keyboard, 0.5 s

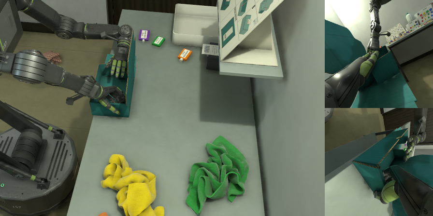R -134 1195 1079, 62 75 -24, 5 26 96, 23, tips 13 29 124, 21 69 125, 4 64 124, -12 63 122, -28 65 109. L -164 1217 1304, -15 82 -55, -4 56 83, 29, tips 55 -104 74, 27 -143 97, 4 -153 102, -18 -144 98, -40 -122 87. Base. Camera 2028, 3 74 68, 100 -4 0

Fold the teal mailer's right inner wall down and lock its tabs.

R> r1 s2 x23 thumb 0 6 -2 index 0 -5 -2 middle 0 -4 -1 ring 0 -1 0 little -1 -1 0
